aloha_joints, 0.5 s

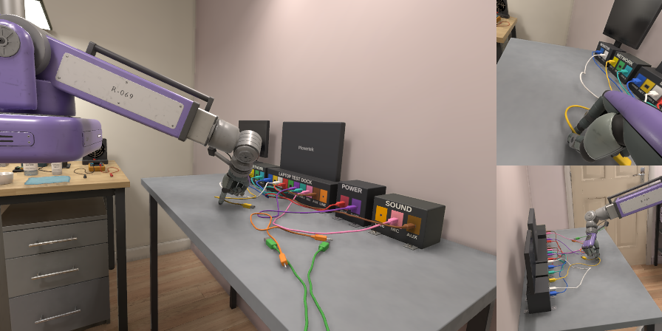R joints 10 69 29 43 -79 -76, 496 61 19, -32 18 -93, 48 88 1, 0, tips 18 42 122, 17 52 120, 7 33 71, -8 29 64, -17 31 56. Torso joints 682. Base. Camera 285 -716 248, 35 93 -14, 94 -34 5
[0.169, 1.204, 0.029, 0.751, -1.382, -1.330, 0.00, 0.018, 0.042, 0.122, 0.017, 0.052, 0.120, 0.007, 0.033, 0.071, -0.008, 0.029, 0.064, -0.017, 0.031, 0.056, 0.682, 0.000, 0.000, 0.000]

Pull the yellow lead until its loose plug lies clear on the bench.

[0.171, 1.203, 0.028, 0.749, -1.383, -1.331, 0.04, 0.014, 0.031, 0.122, 0.015, 0.064, 0.123, 0.006, 0.036, 0.087, -0.009, 0.031, 0.077, -0.018, 0.032, 0.069, 0.682, 0.000, 0.000, -0.001]
